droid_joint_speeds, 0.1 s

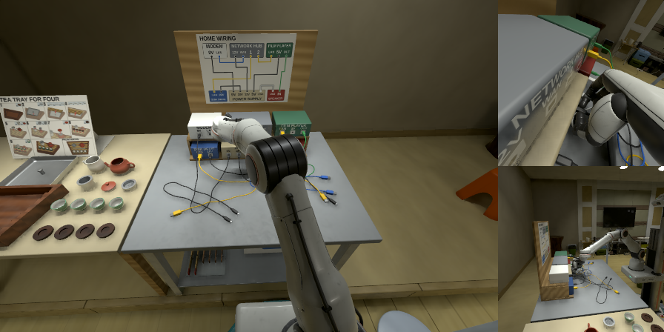R joints -20 42 73 -73 84 109, 781 77 32, 31 -7 -95, 3 -100 9, 1, tips 23 51 155, 25 83 157, 9 64 89, -14 61 79, -31 60 72. Torso joints 378. Base. Head -2 42. Camera 26 154 651, 74 -3 -67, -3 -100 0

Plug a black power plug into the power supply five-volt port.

[0.00, 0.00, 0.00, 0.00, 0.00, 0.00, 0.97, 0.000, 0.000, 0.000, 0.001, 0.019, -0.002, 0.000, 0.000, 0.000, 0.000, 0.000, 0.000, 0.000, 0.000, 0.000, 0.000, 0.000, 0.000, 0.00, 0.00, 0.00]
